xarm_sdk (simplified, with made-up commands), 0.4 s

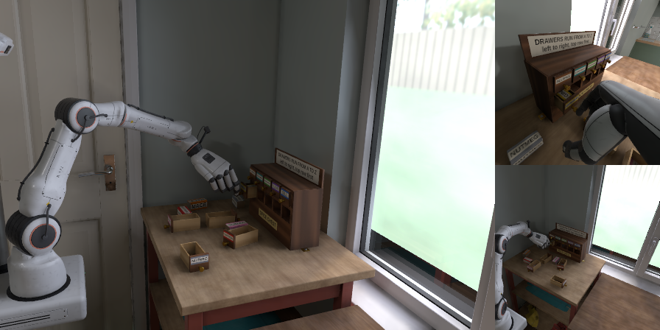R 730 193 112, 42 19 -89, 39 -92 -1, 42, tips 21 22 176, 21 109 178, 9 62 105, -14 57 94, -30 55 84. Base. Camera 192 -1229 600, 39 89 -25, 92 -39 3
arm.set_servo_cartesian([729.9, 193.1, 112.2, -179.2, -27.3, 22.7])
arm.set_gripper_position(261)
arm.move_thumb(21.3, 22.2, 176.3)
arm.move_index(20.9, 108.6, 177.6)
arm.move_middle(9.2, 62.0, 104.9)
arm.move_ring(-13.9, 57.3, 93.9)
arm.move_little(-30.1, 55.3, 84.4)
base.move(0.0, 0.0, 0.0)

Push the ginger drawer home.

arm.set_servo_cartesian([762.9, 192.9, 112.8, -179.3, -27.7, 23.0])
arm.set_gripper_position(272)
arm.move_thumb(20.8, 22.5, 176.3)
arm.move_index(21.6, 112.1, 178.0)
arm.move_middle(9.2, 61.9, 104.4)
arm.move_ring(-14.0, 57.4, 93.4)
arm.move_little(-30.5, 55.6, 84.2)
base.move(0.1, 0.1, 0.0)
